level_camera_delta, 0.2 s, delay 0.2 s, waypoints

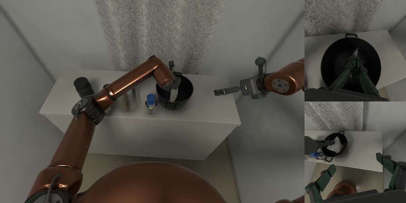R 353 555 466, -17 82 55, 95 0 30, 138. L 135 701 624, 32 78 54, 86 0 -51, 2. Camera 848, 0 81 58, 100 0 0

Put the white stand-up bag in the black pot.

R499500500499501499500 L500502500499500501540
